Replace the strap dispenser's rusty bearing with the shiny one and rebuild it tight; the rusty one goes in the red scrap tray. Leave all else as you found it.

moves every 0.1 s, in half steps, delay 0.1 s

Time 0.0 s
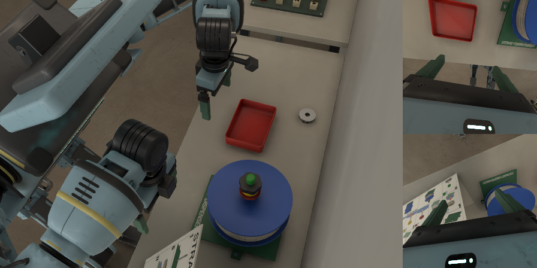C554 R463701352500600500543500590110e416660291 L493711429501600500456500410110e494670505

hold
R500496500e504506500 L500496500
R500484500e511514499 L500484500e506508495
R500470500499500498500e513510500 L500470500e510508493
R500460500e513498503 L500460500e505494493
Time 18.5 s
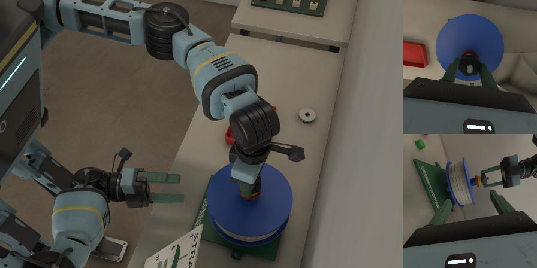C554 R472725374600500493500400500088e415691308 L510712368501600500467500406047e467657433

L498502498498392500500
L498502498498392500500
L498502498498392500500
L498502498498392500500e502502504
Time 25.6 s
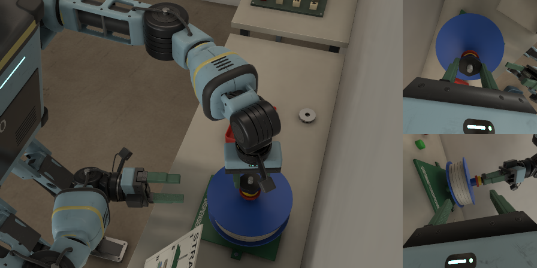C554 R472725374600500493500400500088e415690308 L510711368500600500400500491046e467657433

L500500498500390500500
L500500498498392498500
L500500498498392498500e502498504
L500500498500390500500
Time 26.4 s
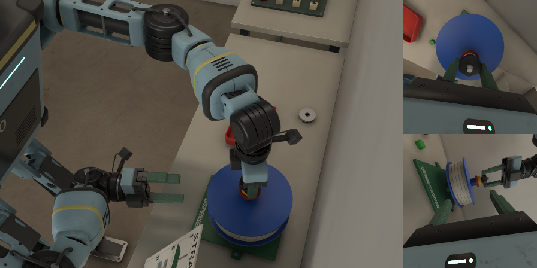C554 R472725374600500493500400500088e415690308 L510711368501600500515500401046e467658433

L500500498500392500500
L500500498498390500500
L500500498498392500500
L500500498500392500500
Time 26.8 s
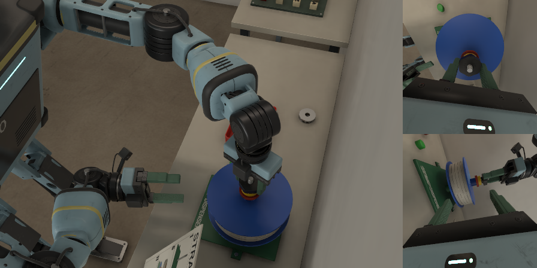C554 R472725374600500493500400500088e415691308 L510711368500600500582500443046e467658433

L500500498498396498500e500500502
L500500498498418498500
L500500498500448500500
L500500498500474500500
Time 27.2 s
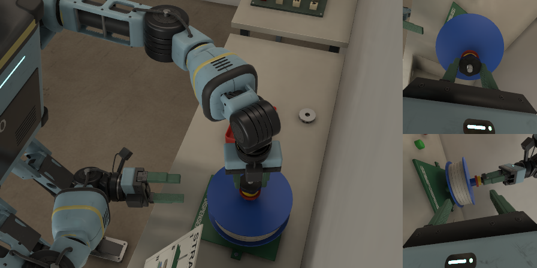C554 R472725374600500493500400500088e415690308 L510711368500600500600500507046e467658433

hold
hold
L500500498498500498511
hold
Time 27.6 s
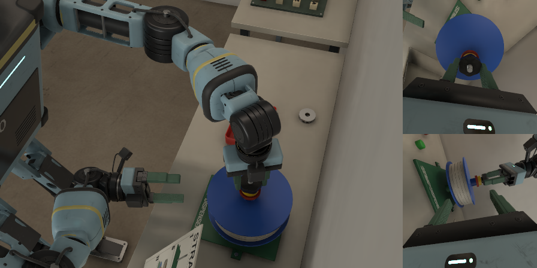C554 R472725374600500493500400500088e415690308 L510711368501600500599499515047e467659432

hold
hold
L500500502500504500500
L500500502502518500500
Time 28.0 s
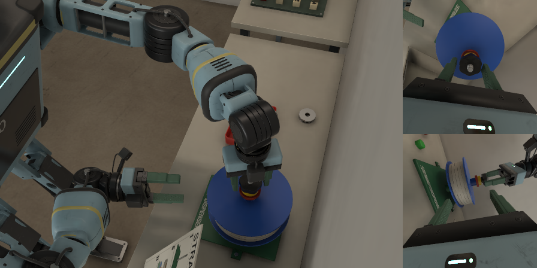C554 R472725374600500493500400500088e415690308 L510711368501600499599499514057e467659433

L500500500502538500500
L500498500500570500500
L500500500500596500500e502494502
L500500500500606500500
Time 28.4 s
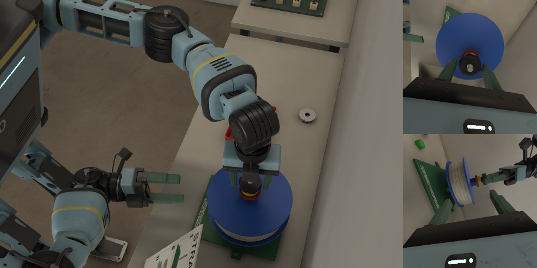C554 R472725374600500493500400500088e415690308 L510711368501600500597499476057e467659433

L500500500500608500500
L500500500502610500500
L500500500502610500500e500494498
L500500500500608500500
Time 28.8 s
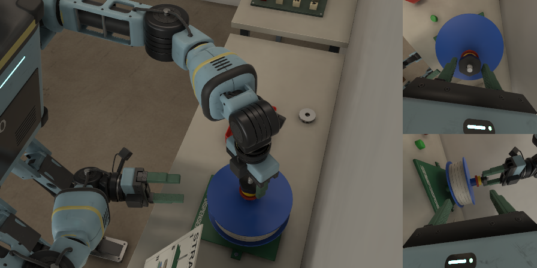C554 R472725374600500493500400500088e415690308 L510711368501600500540499408057e467658433

L500500502500608500500
L500500500502608500500
L500500500502608500500e500492496
L500500500502610500500
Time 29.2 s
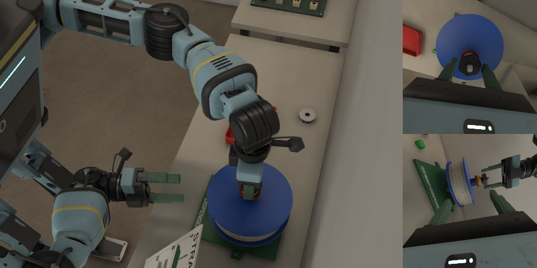C554 R472725374600500493500400500088e415690308 L510711368501600500471500404057e467658433

L500500500500608500500
L500500500500608500500
L500500500500610500500
L500500500502610500500e500492498
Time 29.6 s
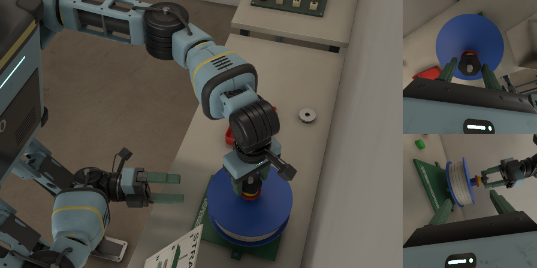C554 R472725374600500493500400500088e415690308 L510711368501600499406501465057e467657433

L500500500502608500500
L500498498500608500500
L500502500500608500500
L500502500500608500500
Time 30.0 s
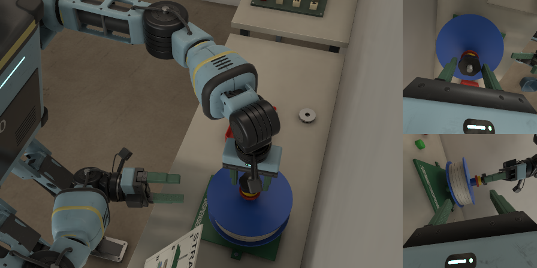C554 R472725374600500493500400500088e415690308 L510711368501600500406501535057e467656433

L500500500500608500500e502492500
L500498500500608500500
L500498500500608498500
L500500500500610500500
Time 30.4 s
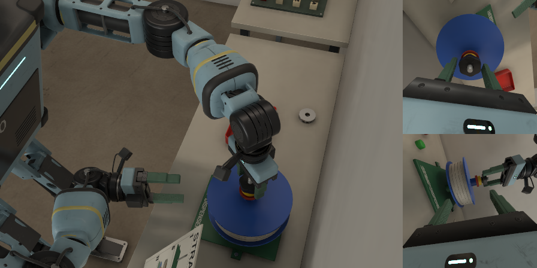C554 R472725374600500493500400500088e415690308 L510711368501600499470501595057e467656434

L500502500502610500500
L500500500502608500500e498494500
L500500500500602500500
L502500500500582500500
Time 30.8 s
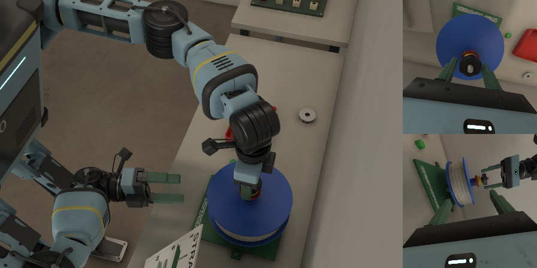C554 R472725374600500493500400500088e415690308 L510711368501600500540500592057e467656433

L500502500500554500460
L500500500500528500460
L500500500500510500460
L500500500500502500490
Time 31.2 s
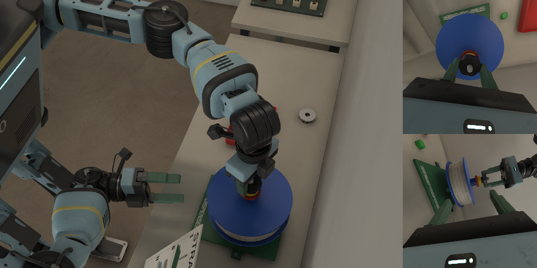C554 R472725374600500493500400500088e415690308 L510711368501600500569499572046e467656433

L500500500500500500490
L500500500500498500490
hold
hold
hold
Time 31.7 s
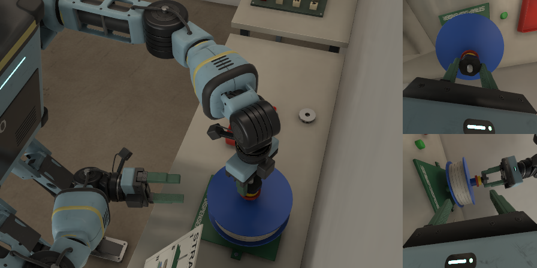C554 R472725374600500493500400500088e415690308 L510711368501600500569499573045e467656433

L500500498500482500500
L500498498500460500500
L500498500498430500500e502496502
L500498500498406500500
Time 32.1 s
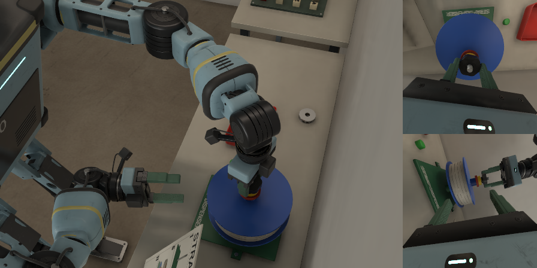C554 R472725374600500493500400500088e415691308 L510711368501600500552500585045e467656433

L500498500500396500500
L500498498498392500500
L500498498498390500500e500498502
L500498498498392500500
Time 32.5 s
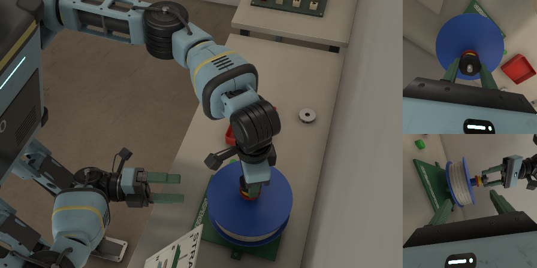C554 R472725374600500493500400500088e415690308 L510711368501600500477500597045e467656433

L500498498498392498500
L500498498498390498500
L500498498498392500500e502498502
L500498498498392498500
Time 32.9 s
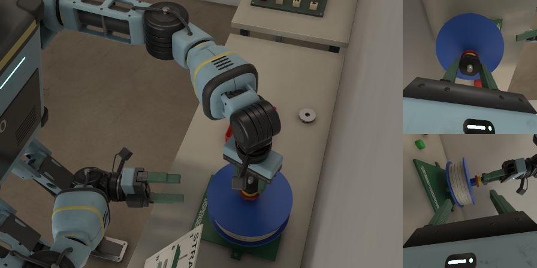C554 R472725374600500493500400500088e415690308 L510711368500600500413500549045e467657433

L500498498498392498500
L500498498498390498500
L500498498500390498500e498498500
L500498498500390498500
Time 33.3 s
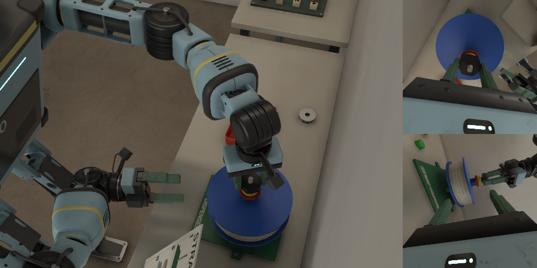C554 R472725374600500493500400500088e415691308 L510711368500600500404500471045e467657433

L500498498500392498500
L500498498500390498500e500498502
L500498498500390498500
L500498498500392498500
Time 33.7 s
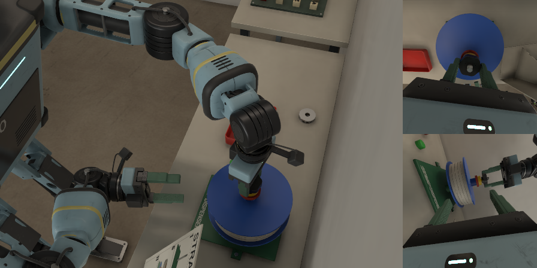C554 R472726374600500493500400500088e415690308 L510711368500600500456500410045e467657433

L500498498500392498500
L500498498500390500500e498498502
L500498498500392500500
L500498498500392498500
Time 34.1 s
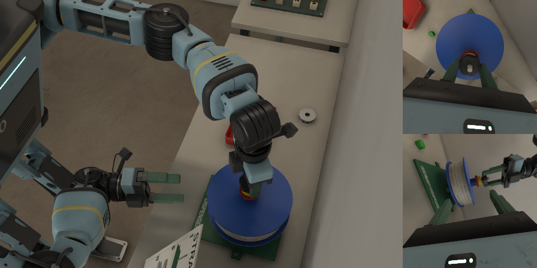C554 R472725374600500493500400500088e415690308 L510711368500600500534500406045e467657433

L500498498500392498500
L500498500498392500500e502500502
L500498500498390500500
L500498498500396498500
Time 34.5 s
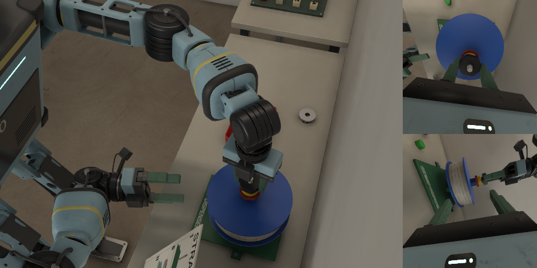C554 R472725374600500493500400500088e415690308 L510711368500600500595499470045e467658433

L500498498500418498500
L500498498498446498500
L500498500500472498500
hold
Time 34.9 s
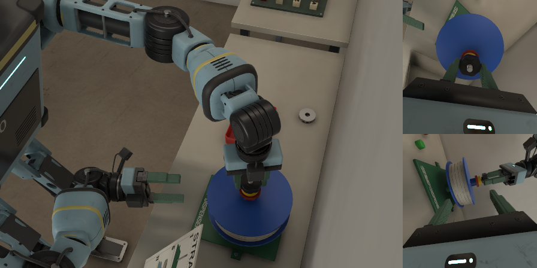C554 R472725374600500493500400500088e415690308 L510711368501600500599499512045e467659433

hold
L500500498500500500511
hold
L500500500
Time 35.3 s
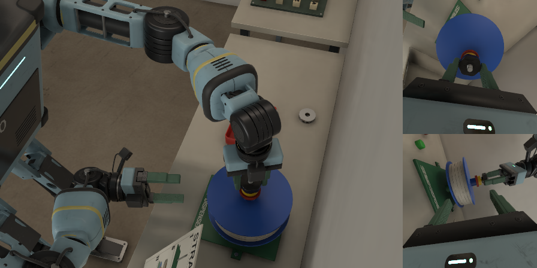C554 R472725374600500493500400500088e415690308 L510711368500600500599500514055e467659433

L500500502500500498500
L500500502500504498500
L500500500500518500500e502492502
L500500500500538500500
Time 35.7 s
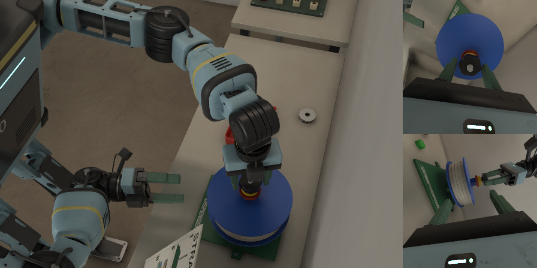C554 R472726374600500493500400500088e415691308 L510711368501600500600499509056e467658433

L502500500500568500500
L500500500500594500500
L500500500500606500500
L500500500502610500500e498492500
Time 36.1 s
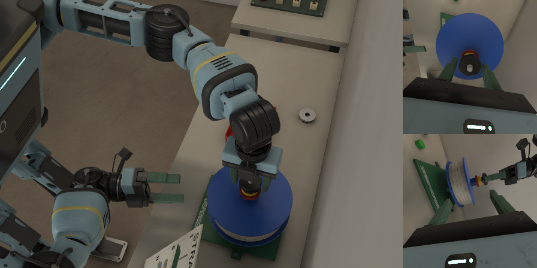C554 R472725374600500493500400500088e415691308 L510711368501600499590499457056e467658433

L500500500502610500500
L500498500500608500500
L500500500500608500500
L500500500500608500500e500494500
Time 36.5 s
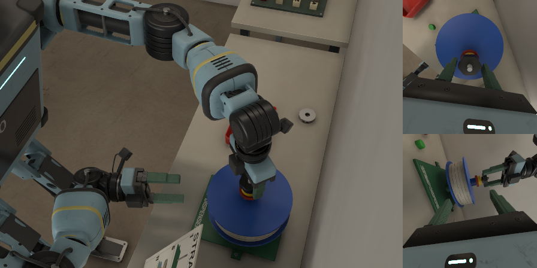C554 R472726374600500493500400500088e415691308 L510711368501600499530499405056e467658433

L500500500502608500500
L500498500500610500500
L500502500500610500500
L500500500500608500500
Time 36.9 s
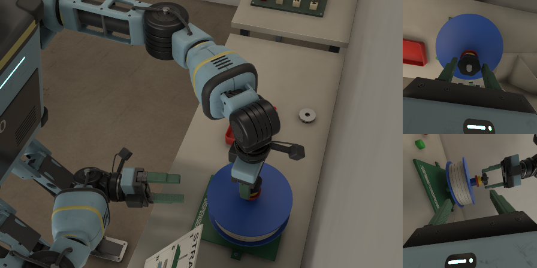C554 R472726374600500493500400500088e415690308 L510711368501600499443500418056e467657433

L500500500502608500500e500492500
L500500500502608500500
L500500500500606500500
L500500500500608500500
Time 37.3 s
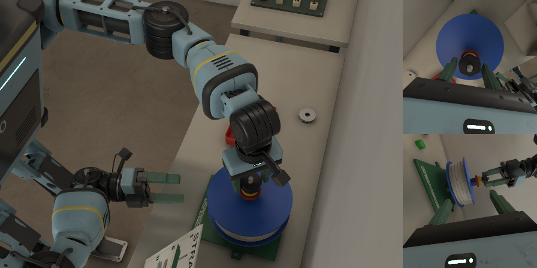C554 R472726374600500493500400500088e415691308 L510711368501600500403501476056e467656433

L500500500500608500500e500494502
L500500500500610500500
L500500500500608498500
L500500500500610500500
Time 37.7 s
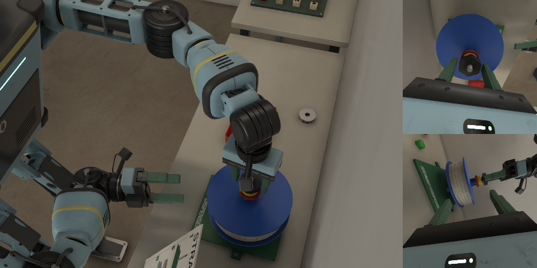C554 R472725374600500493500400500088e415691308 L510711368501600500416501554056e468656433

L500500500500608500500
L500500500500608500500e500494498
L500500500500608498500
L500498500500608498500
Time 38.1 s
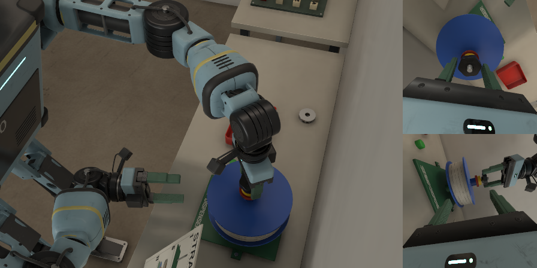C554 R472725373600500493500400500088e415691308 L510711368501600499481501598056e468656433

L500502500502608500500
L502500500502604500500e500494496
L500500500500580500500
L500498500500554500460
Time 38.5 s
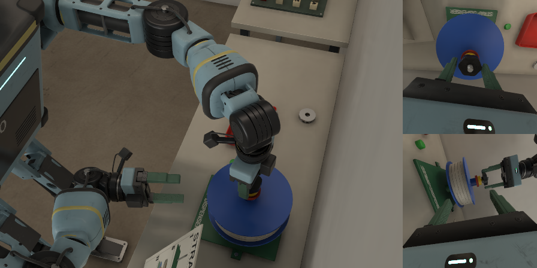C554 R472726374600500493500400500088e415691308 L510711368501600500555500583056e467655433

L500498500500528500460
L500500500500510500460
L500502500500500500490
L500502500500498500490
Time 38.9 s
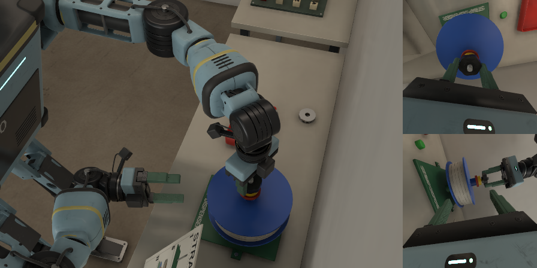C554 R472725374600500493500400500088e415691308 L510711368501600500570499572047e468655433

L500502500500500500490
hold
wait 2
L500502500500482500500
L500500500500458500500
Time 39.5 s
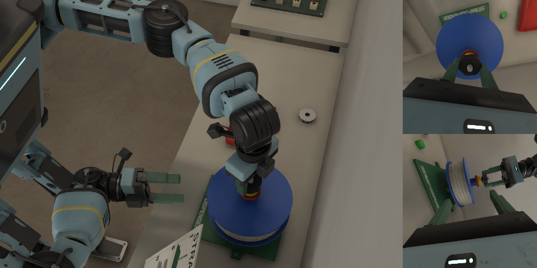C554 R472725374600500493500400500088e415691308 L510711368501600500568499573047e468655433

L500500500500430500500
L500500498498406500500e500498500
L500500498498394500500
L500500498498392500500
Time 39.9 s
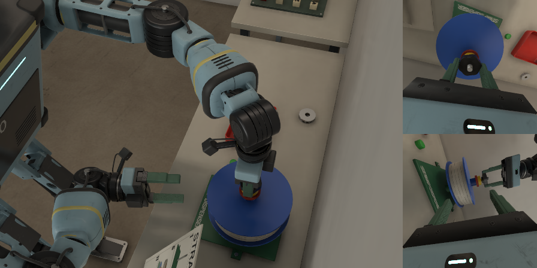C554 R472725374600500493500400500088e415691308 L510711368501600500517500599047e467655433

L500500498498392500500
L500500498498390500500e500498502
L500500498498392500500
L500500498498392500500
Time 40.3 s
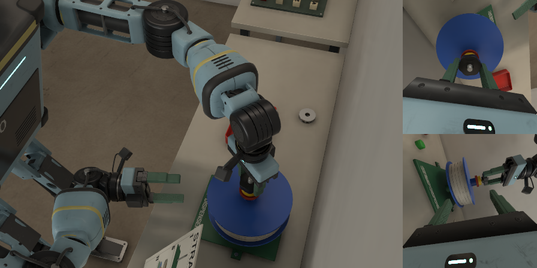C554 R472725374600500493500400500088e415690308 L510711368501600500440500580047e467656433

L500500498498390498500
L500500498498392498500e502500504
L500500498498392498500
L500500498498392498500
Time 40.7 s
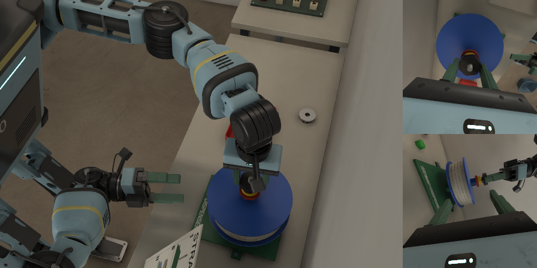C554 R472726374600500493500400500088e415691308 L510711368500600500401500512047e467656433

L500500498498390498500
L500500498500390498500e500498502
L500500498500392500500
L500500498500392500500
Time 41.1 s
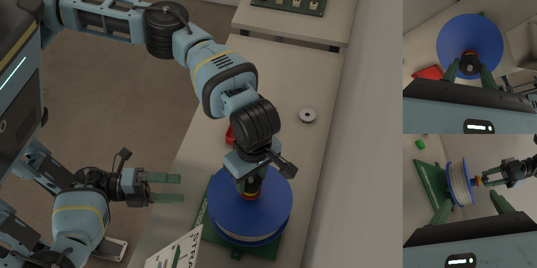C554 R472725374600500493500400500088e415691308 L510710368501600500423500436047e467656433

L500500498500390500500
L500500498500392500500e498498500
L500500498500392500500
L500500498500392500500
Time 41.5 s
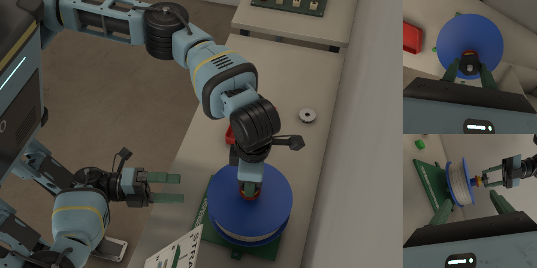C554 R472725374600500493500400500088e415690308 L510710368501600500494500400047e467657433

L500500498500392498500
L500500498500390500500e498500502
L500500500498392500500
L500500498498392500500
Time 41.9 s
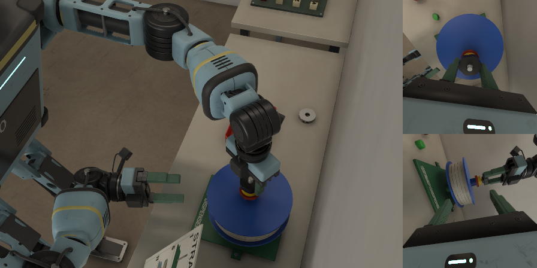C554 R472725374600500493500400500088e415690308 L510710368501600500568500427047e467657433

L500500498498392500500
L500500498498396500500e500500502
L500500500500418500500
L500500500500446500500
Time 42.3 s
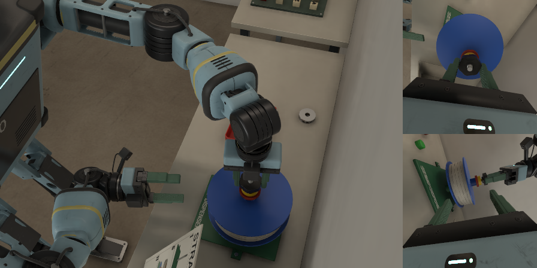C554 R472725374600500493500400500088e415690308 L510710368501600500600499501047e467658433

L500500500500472498500
hold
L500500500500498500500
hold
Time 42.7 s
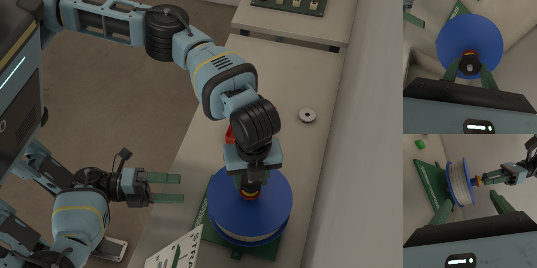C554 R472725374600500493500400500088e415690308 L510710368501600500599499514047e467658433

hold
L500500500500500500510
hold
hold
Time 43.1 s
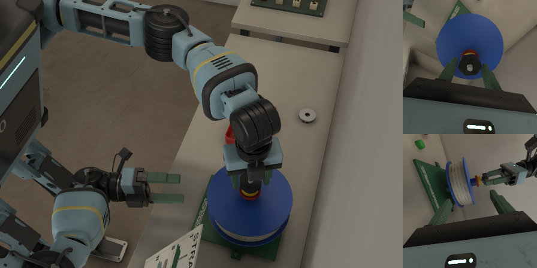C554 R472725374600500493500400500088e415690308 L510710368501600500599499514057e467658433

hold
L500500500500504500500
L500500500500518500500
L500500500500538500500
L500502500500570500500
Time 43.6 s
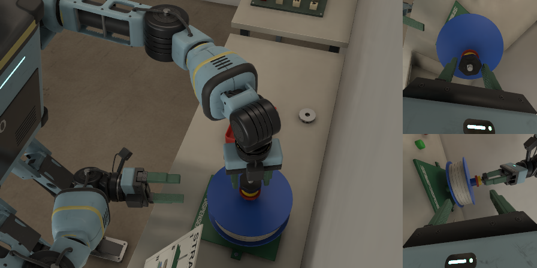C554 R472725374600500493500400500088e415690308 L510710368501600500600499504057e467658433

L500502500500594500500e502494502
L500500500500604500500
L500498500500608500500
L500498500500610500500
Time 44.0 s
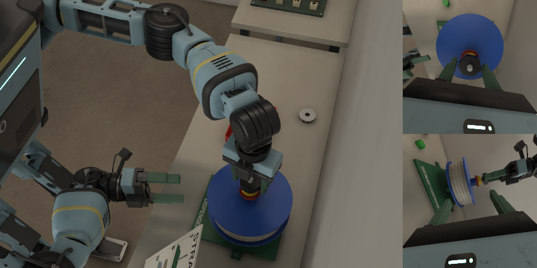C554 R472726374600500493500400500088e415691308 L510710368501600500579499439057e467657433

L500500500500610500500
L500500500500608500500e500492500
L500500500500608500500
L500500500500608500500
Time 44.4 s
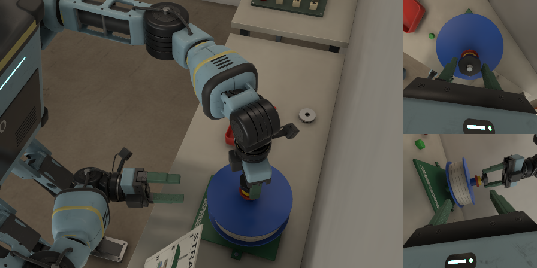C554 R472725373600500493500400500088e415690308 L510710368501600499509499400057e467657433

L500502500502606500500
L500500500500608498500e502494502
L500498498500608500500
L500500500502608500500
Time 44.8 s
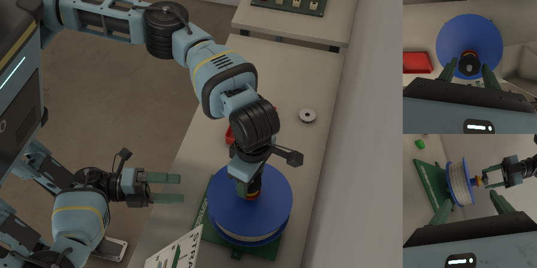C554 R472725374600500493500400500088e415690308 L510710368501600499435500424057e467656433

L500502500500610500500
L500500500500608500500
L500500500500610500500e502492502
L500500500502610500500
